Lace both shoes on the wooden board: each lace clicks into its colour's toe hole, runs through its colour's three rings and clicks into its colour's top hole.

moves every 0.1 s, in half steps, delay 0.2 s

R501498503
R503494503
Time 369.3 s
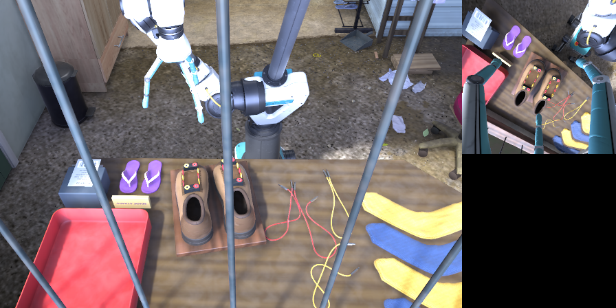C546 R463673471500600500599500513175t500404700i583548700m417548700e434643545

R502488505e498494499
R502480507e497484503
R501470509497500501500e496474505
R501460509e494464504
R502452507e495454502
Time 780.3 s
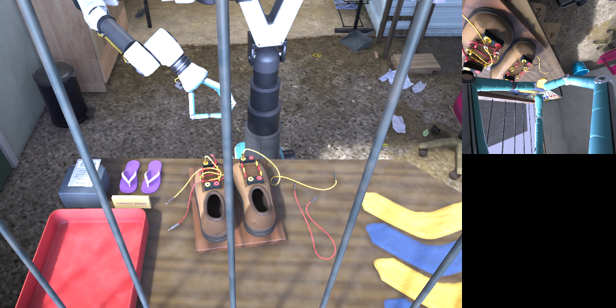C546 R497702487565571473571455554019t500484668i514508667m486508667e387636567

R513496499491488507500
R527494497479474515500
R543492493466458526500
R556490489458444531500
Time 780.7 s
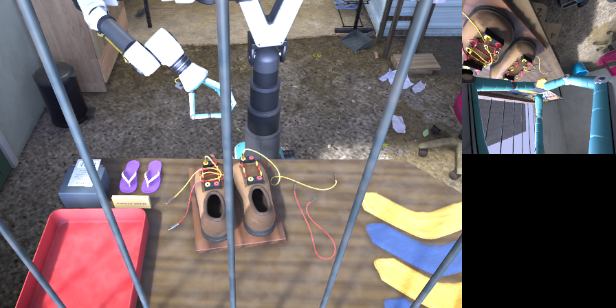C546 R499702487565572474569459560019t500484668i514508667m486508667e387636564

R561488487454436536500
R563488488452432535500
R563488488452432535500
R563488488454430536500
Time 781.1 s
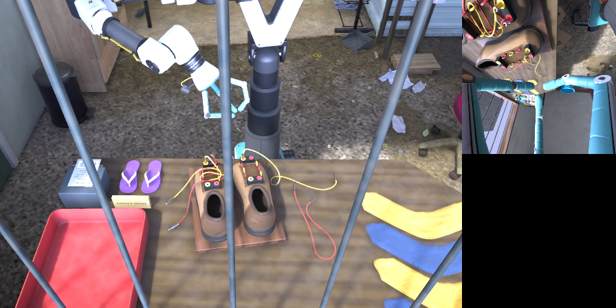C546 R507701485560577476548489587019t500484668i514508667m486508667e389635547

R563488488457428535500
R563488488457428535500e542476396
R563488488459426533500e550474399
R563488488459426533500e554468405
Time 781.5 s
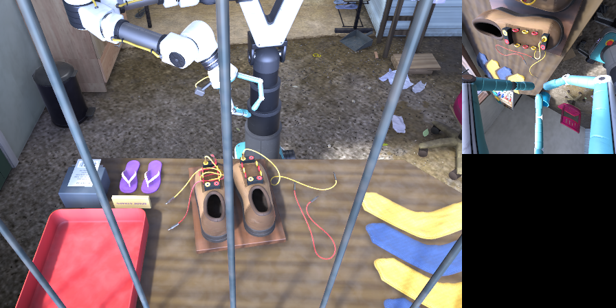C546 R517700483553582479508520598019t500484668i514508667m486508667e396633528

R562490490462424532500e560472407
R563490488462424530500
R563490488465422529500
R563492488467422530500e571470422
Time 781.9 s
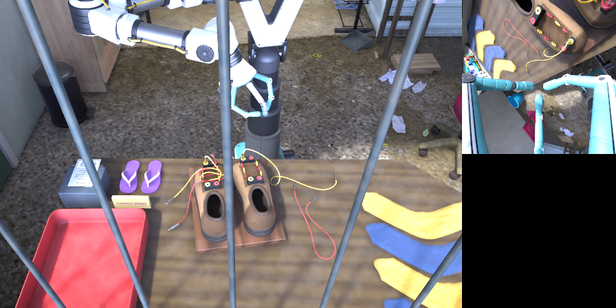C546 R527699480546587481462539584019t500484668i514508667m486508667e407627511

R561494487467420530500
R561498487469420529500
R560502489472418528500
R559506491473418526500
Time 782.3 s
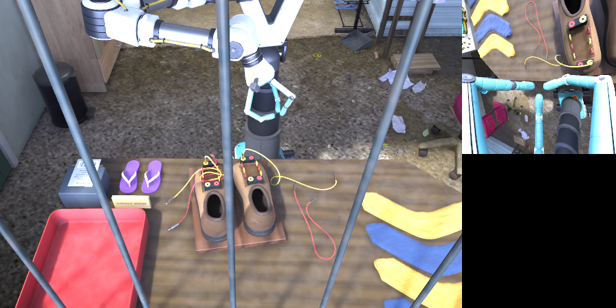C546 R536698478539591484423541549019t500484668i514508667m486508667e421622497

R557512490473416526500e575484450
R556516489475416525500
R556518488477414525500
R558522488480414524500
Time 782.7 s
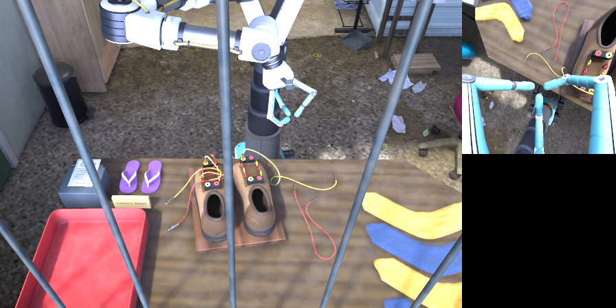C546 R545701476532594487405532500019t500484668i514508667m486508667e435620488

R557524490481414522500
R557524490482414523500
R556522489483412521500
R556522488486412520500e581506474
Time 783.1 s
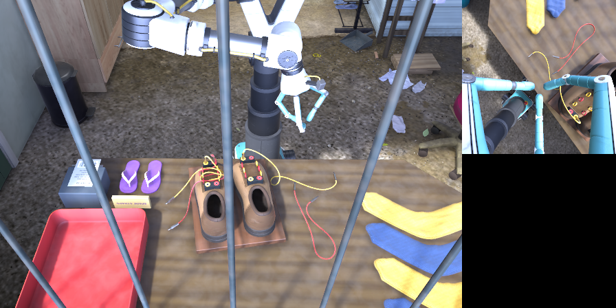C546 R554705474524597491414517451019t500484668i514508667m486508667e450620481

R556524489488412519500e580506477
R556524489490412520500
R556524489491410518500
R556524488493410519500
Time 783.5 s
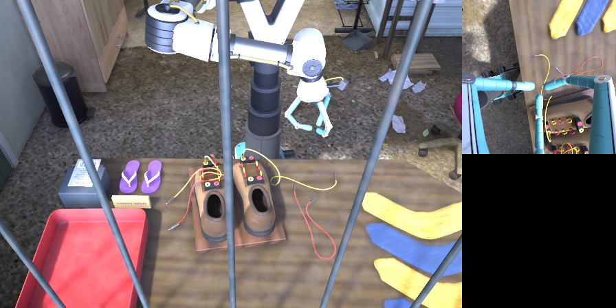C546 R563709472516598494448503415019t500484668i514508667m486508667e464621476

R556524488493410517500
R556524488495410518500
R557524490498410516500
R556522489501412515500
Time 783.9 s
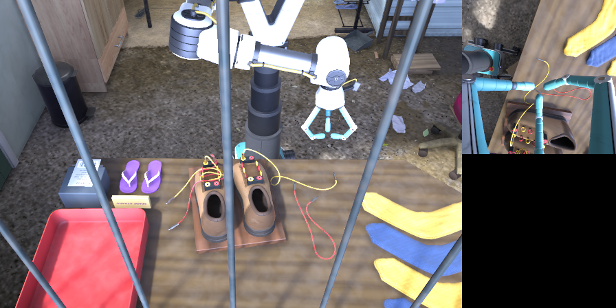C546 R572714470508600497498497400019t500484668i514508667m486508667e479624474

R549520491502422511500
R540516492501436509500
R525510497500460504500
hold
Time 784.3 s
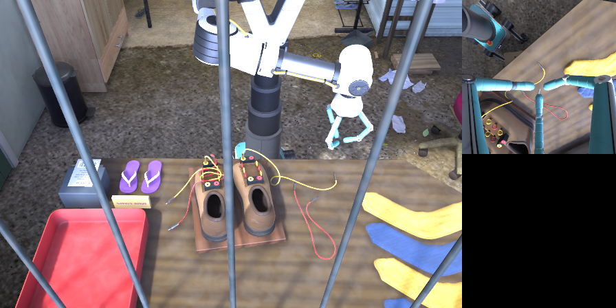C546 R579717469501600500543500410019t500484668i514508667m486508667e491628474

hold
R501498503500498500500
hold
hold
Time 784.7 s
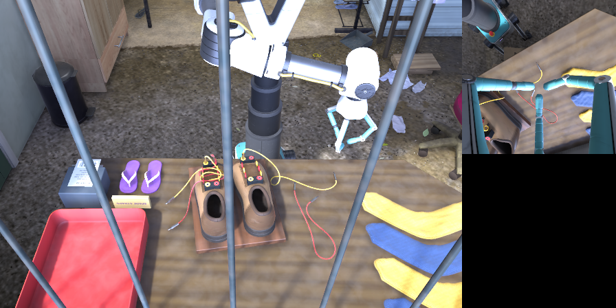C546 R581718468500600500551500414019t500484668i514508667m486508667e493629474

hold
hold
hold
R499498502
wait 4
Rt500497504i503501504m498501504
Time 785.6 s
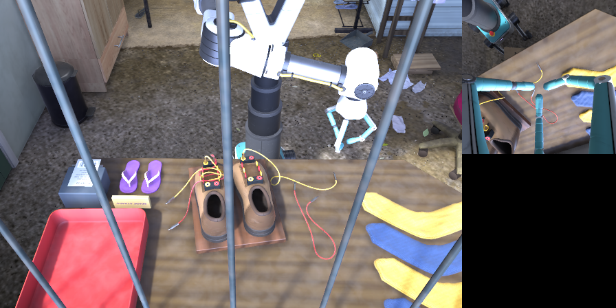C546 R580718468500600500551500414019t500484668i514508667m486508667e493629474

Rt500480519i516509519m484509519
Rt500451530i541524531m459524531
Rt500435525i552530526m448530526
Rt500448510i543525511m457525511
Ri526515501m473515501
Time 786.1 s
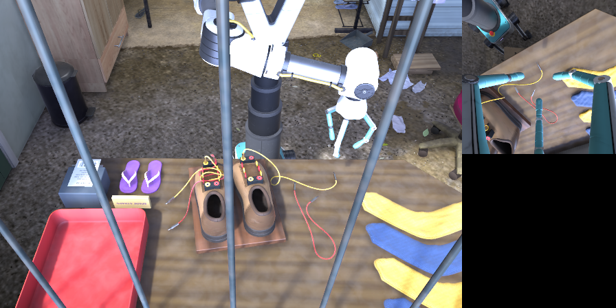C546 R580718468500600500551500414118t500432699i556532699m445532699e493629474

Rt500490498i513507498m486507498
Rt500496500m494503499
Rt500498500
Rt500506500i493496501m505498500
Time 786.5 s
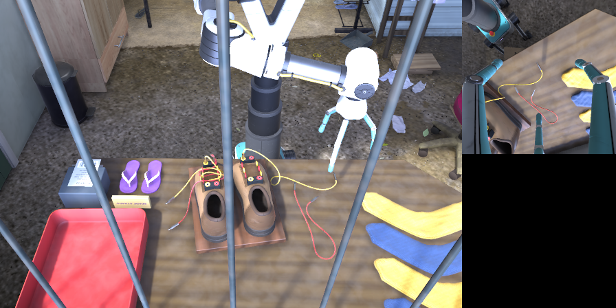C546 R580718468500600500551500414175t500403700i583548699m417548700e493629474

Rt500521506i479488506m519489506
Rt500524506i479488506m521488506
Rt500524504i479488504m521488504
Rt500524503i479488503m521488503
Rt500524501i479488501m521488501
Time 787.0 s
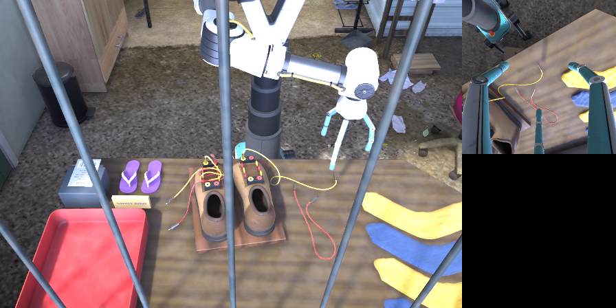C546 R580718468500600500551500414133t500427705i562536705m436537705e493629474

Rt500524500i479488500m521488500
Rt500522499i480488499m521488499
Rt500518498i484491498m517490498
Rt500513497i488493497m512493497
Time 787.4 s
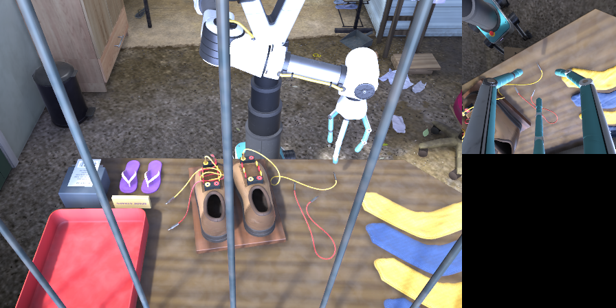C546 R580718468500600500551500414070t500459706i535520706m463521706e493629474

Rt500508497i493496497m508495497
Rt500507496i494497496m506496496
Rt500507496i494497496m506496496
hold
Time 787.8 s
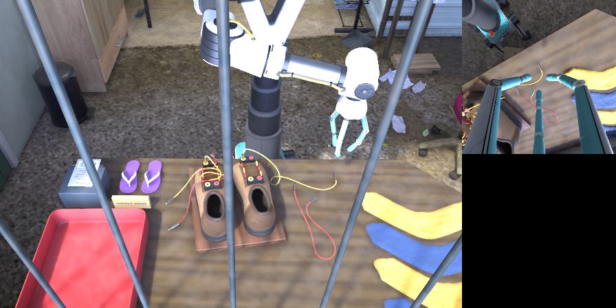C546 R580718468500600500551500414034t500476703i520511703m479512703e493629474

R501500503t500506499i496497499m505498499
R501512503t500507498i492495497m509495497
R501532503t500502500i499499500m502499500
R502562501t500505498i494497498m506496498
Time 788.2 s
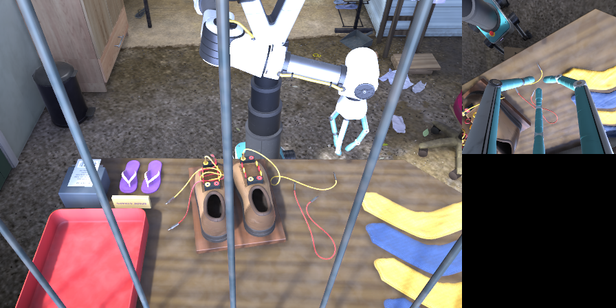C546 R580718468500600500551500414019t500484699i514508699m486508699e493629474

R504590501t500498501i502502502m497502502e513544501
R503608503i502501501m498501501
R501610503497500501500
R501592503
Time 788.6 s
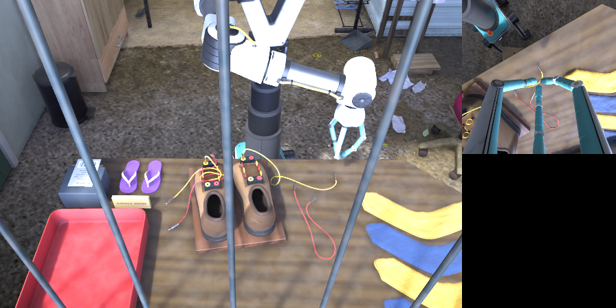C546 R580729468500600501551501414012t500487699i510506699m490506699e495635474

R501566503
R501536503
R501518503
hold
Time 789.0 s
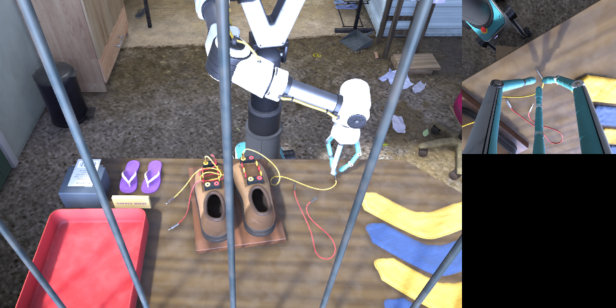C546 R580744468499600500551500414016t500485699i513507699m488507699e497643475

hold
hold
R503506503
R505516504
R505528504500498500500
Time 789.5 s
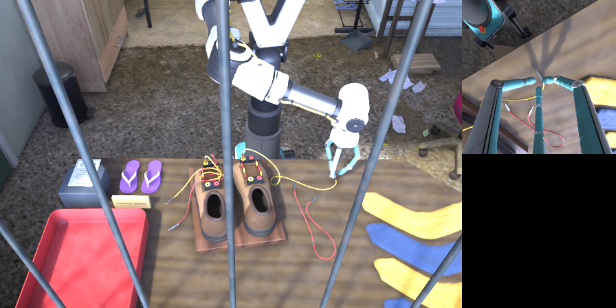C546 R580746468500600500551500414016t500485699i513507699m488507699e497643475

R505532504
R503530503
R501522503
R501514503
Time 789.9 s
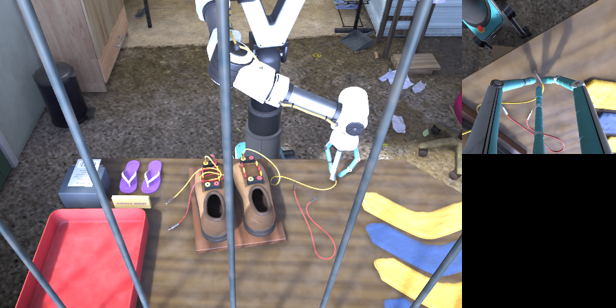C546 R581750469500600500551500414016t500485699i513507699m488507699e498646476

hold
hold
Rt500503500i498499500m502499500
Rt500505500i496498500m504498500
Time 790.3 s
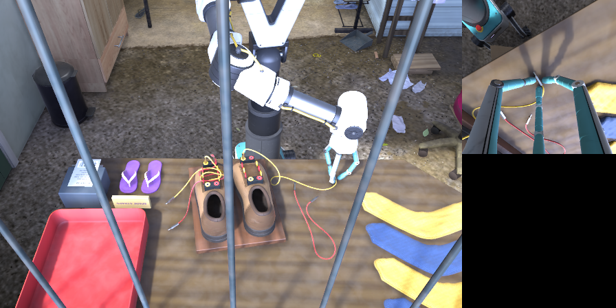C546 R581753469500600500551500414016t500485699i513507699m488507699e499647476

hold
Rt500505500i496498500m504498500
Rt500505500i500500501m504498500
Rt500505500m500501500
Rt500506500m499501500
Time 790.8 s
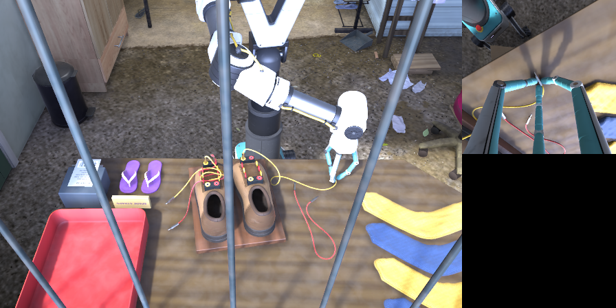C546 R581752469500600500551500414008t500491700i510506700m491505700e499647476

Rt500503499i496498499m504498499
R502502501500500500500t500507497i491494496m510494496
Ri490494496m510494496
Rt500507497i490494496m508496497
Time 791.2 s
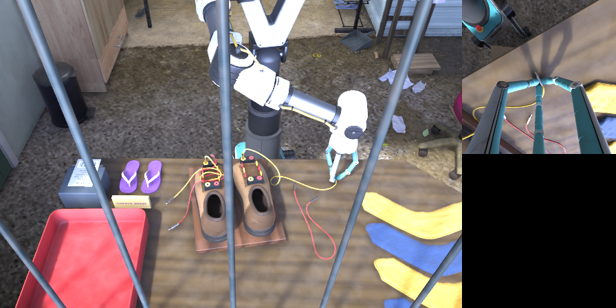C546 R581752469500600500551500414004t500494700i510506700m493504699e499647476

hold
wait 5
R500488500
R500476500
R502462501
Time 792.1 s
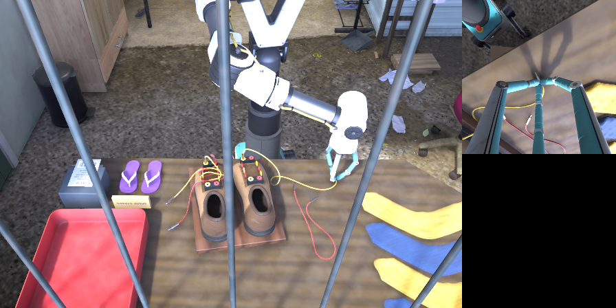C546 R581752469500600500551500414001t500495699i508506699m495502698e499647476

R501456503
R501464503
R501478503
hold
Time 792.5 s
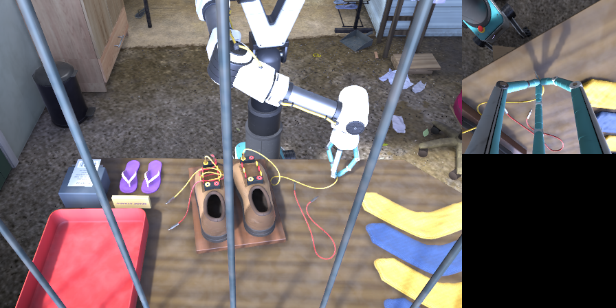C546 R581746468500600500551500414001t500495699i508505699m494502699e497644475

hold
hold
R501476503500502500500
R499450502500504500500
R497412501500514500500
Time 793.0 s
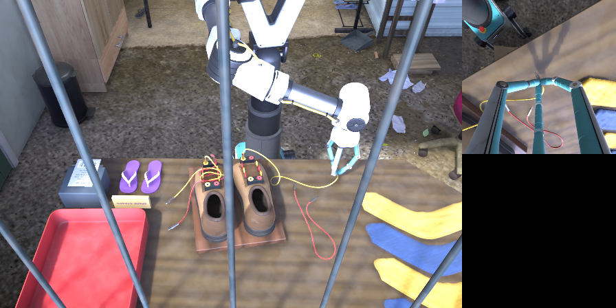C546 R581745469500600500551500414001t500495699i508505699m494502699e497643475

R493384502500524500500
R490366503500532500500
R486358503500536500500
R488354504502538501500
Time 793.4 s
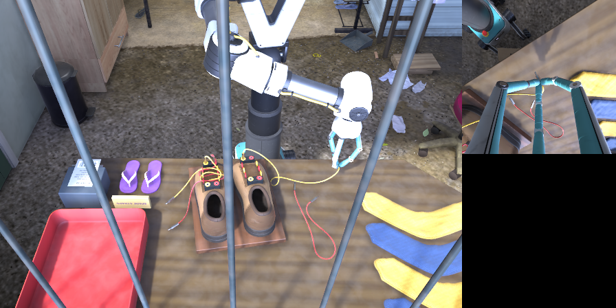C546 R580731468500600500543500410001t500495699i508505699m494502699e494633474

R488352504502538501500e478416507
R488352504501538503500
R486354503499538502500
R481358505499538502500
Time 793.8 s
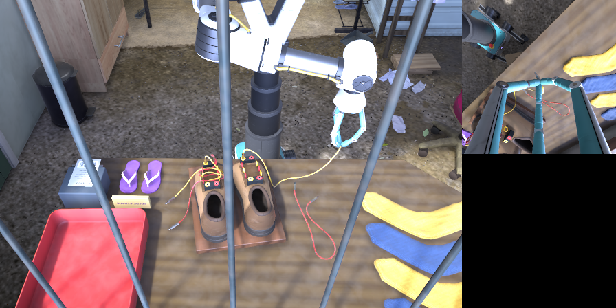C546 R578707469501600500523500403001t500495699i508505699m494502699e489619475

R472362506500538500500
R460368508500538500500
R446374511500538500500
R432382514502538501500e435436524
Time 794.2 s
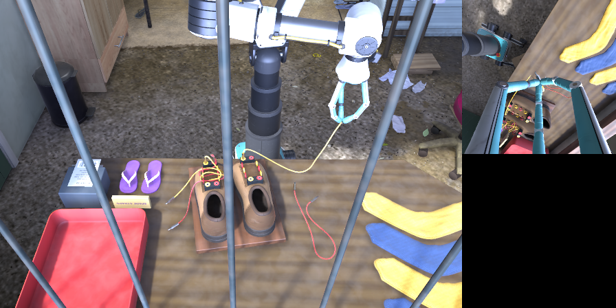C546 R574683469500600500501500400001t500495699i508505699m494502699e484607477

R420388518502538501500
R408394520502538501500
R400398521499538502500
R397402522499538502500
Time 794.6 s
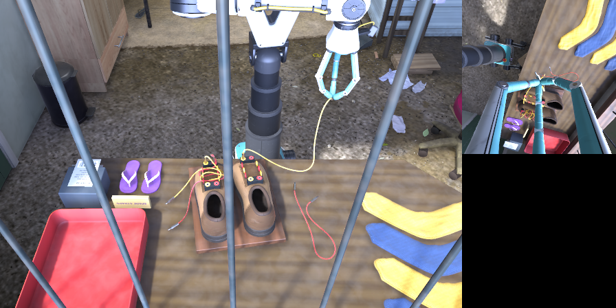C546 R562664471501600500479500402001t500495699i508505699m494502699e472597482

R394404523501538503500
R392410525501538503500
R387416525502538501500e402474552
R385426526500538500500e398480557
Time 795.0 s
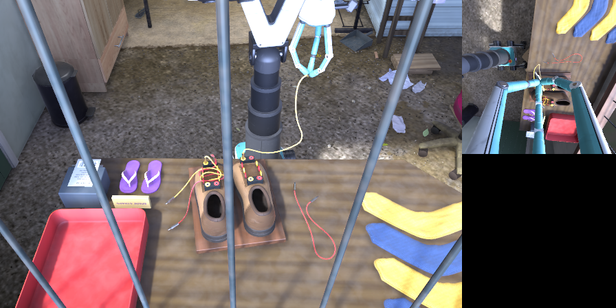C546 R544647474500600500458500409001t500495699i508505699m494502699e456590488

R380436528500538500500e397488561
R374446531501538503500e394500562
R370456531502538501500e393510566
R366462531500538496500
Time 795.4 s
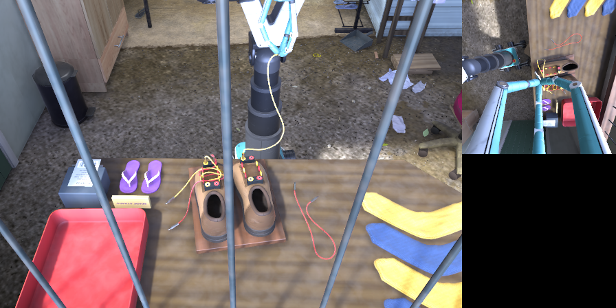C546 R524635477501600500439500421001t500495699i508505699m494502699e438587498

R362466535495538490500
R364468535493536484500
R375472535490534481500
R402478526490528481500
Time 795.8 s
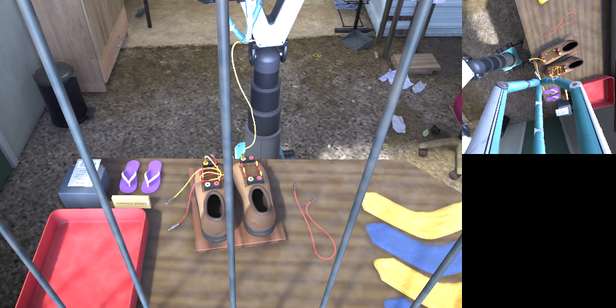C546 R501629482505600498423502437001t500495699i508505699m494502699e418593511

R432484521489520483500e431546574
R465490512494510489500
hold
hold
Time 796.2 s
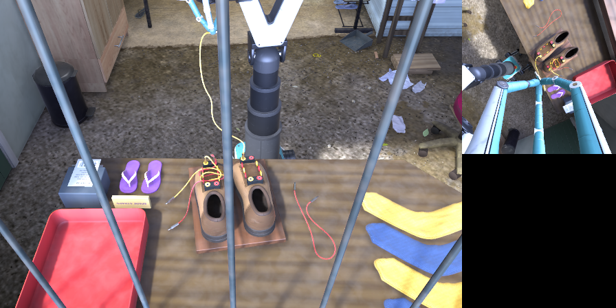C546 R485626485515598491414509449001t500495699i508505699m494502699e405601523

hold
hold
hold
hold
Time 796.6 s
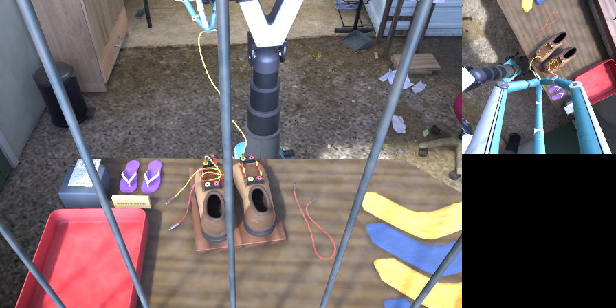C546 R484626485517598490414509449001t500495699i508505699m494502699e405601524

R501498503
hold
hold
hold
